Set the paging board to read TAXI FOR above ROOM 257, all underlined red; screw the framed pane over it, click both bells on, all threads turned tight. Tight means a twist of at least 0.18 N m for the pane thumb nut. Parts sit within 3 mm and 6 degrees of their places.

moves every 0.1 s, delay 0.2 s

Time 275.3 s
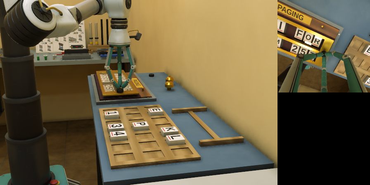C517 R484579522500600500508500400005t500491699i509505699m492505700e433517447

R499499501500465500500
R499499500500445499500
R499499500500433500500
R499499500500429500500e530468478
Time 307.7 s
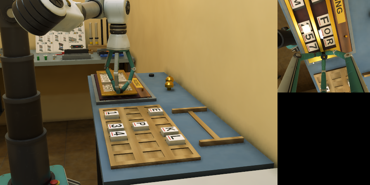C517 R483583523499600500581500442019t500486698i514504698m484509699e441509442

R499499499t500499500i501503500m499501500
Ri501503500m498501500
Rt500499500m498501500
Ri501502500m499500500
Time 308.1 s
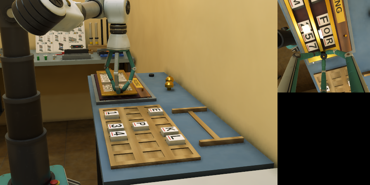C517 R483583522500600500581500441024t500483698i517505698m483510699e441509442

Rt500500499
R499498501500494500500t500498499i501501500m499501500
R499497501500482500500
R499494501500469500500t500499500
R499492501500460500500t500498501i501502500m499501500
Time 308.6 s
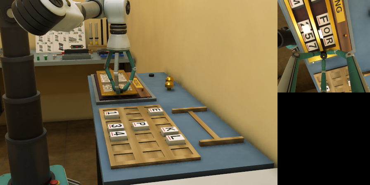C517 R483583522500600500582500442027t500481698i519507698m481510699e441509441

R499490501500457500500t500497501i502503501
R499491501500458500500t500497501i502504501
R498493501500467500500t500498501
R498496500500480500500
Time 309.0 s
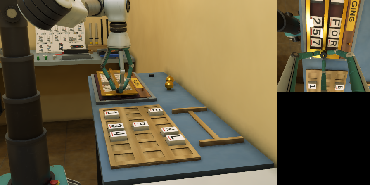C517 R483581522500600499598500479032t500478698i520509699m480512699e446505440

hold
hold
R499499501
hold
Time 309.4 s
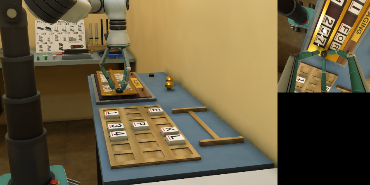C517 R483580522500600499600500508035t500476699i521512699m479512699e449502438

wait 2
R499502501
R499506501501500500500t500499500
R499509501
R499508501
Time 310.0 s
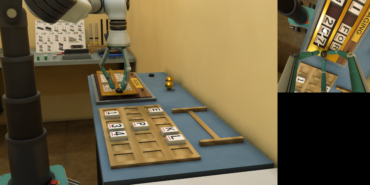C517 R483580522500600500600500509035t500476699i521512699m479512699e449502438

R499505501
hold
hold
Rt500503500i498499500m502499500
